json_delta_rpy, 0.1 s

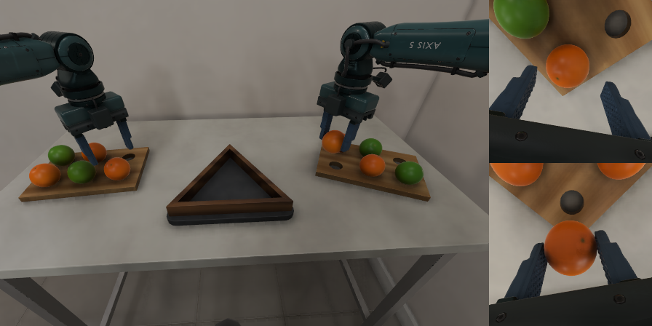R 563 -248 98, 0 1 -100, -87 -50 0, 53. L 564 273 87, 1 -1 -100, 71 -71 1, 71. Base. Head -4 38. Camera 116 -6 385, 79 -5 -61, -6 -100 0

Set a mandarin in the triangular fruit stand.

{"right": {"position": {"x": -5.5, "y": 23.3, "z": -0.8}, "rotation": {"roll": -0.4, "pitch": -0.1, "yaw": 0.0}, "grip": 0.43}}
